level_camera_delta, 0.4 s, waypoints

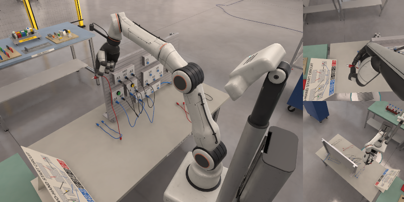R -266 599 926, -21 75 -63, -37 54 76, 0, tips 25 52 154, 26 78 157, 9 64 89, -14 60 80, -31 59 72. Base. Camera 1093, 0 63 78, 100 -1 0

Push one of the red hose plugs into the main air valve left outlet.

R484460516496529502501t502511495i502490495m500500500r499500500l501499501 B500500500
